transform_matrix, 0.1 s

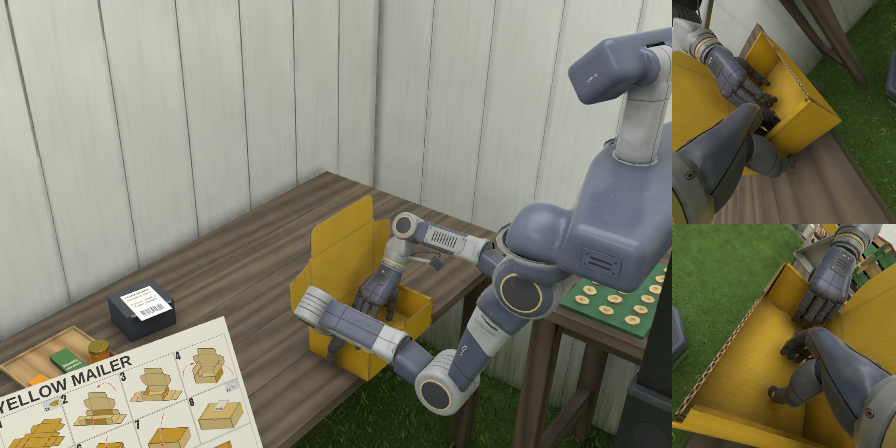R 528 -38 817, 2 0 -100, 6 100 0, 54, tips 15 12 124, 21 82 125, 4 82 125, -13 82 122, -28 85 109. L 529 116 821, 21 0 -98, 1 100 0, 32, tips 15 -25 124, 21 -73 125, 4 -71 125, -12 -68 122, -27 -69 109. Base. Camera -274 1141 1904, 54 -68 -50, -78 -62 0
right matrix: -0.998 0.063 0.018 0.528 0.063 0.998 0.001 -0.038 -0.018 0.003 -1.000 0.817; gripper: 0.054; thumb: 0.015 0.012 0.124; index: 0.021 0.082 0.125; middle: 0.004 0.082 0.125; ring: -0.013 0.082 0.122; little: -0.028 0.085 0.109
left matrix: -0.978 0.006 0.209 0.529 0.005 1.000 -0.002 0.116 -0.209 -0.001 -0.978 0.821; gripper: 0.032; thumb: 0.015 -0.025 0.124; index: 0.021 -0.073 0.125; middle: 0.004 -0.071 0.125; ring: -0.012 -0.068 0.122; little: -0.027 -0.069 0.109
base: 0.000 0.000 0.000

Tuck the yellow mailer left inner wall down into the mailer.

right matrix: -0.998 0.068 0.000 0.521 0.068 0.998 -0.004 -0.042 -0.001 -0.004 -1.000 0.794; gripper: 0.060; thumb: 0.023 0.008 0.125; index: 0.021 0.084 0.126; middle: 0.004 0.082 0.126
left matrix: -0.978 0.014 0.206 0.531 0.006 0.999 -0.040 0.119 -0.207 -0.038 -0.978 0.821; gripper: 0.030; thumb: 0.015 -0.028 0.124; middle: 0.003 -0.071 0.125; ring: -0.012 -0.067 0.121; little: -0.027 -0.063 0.109
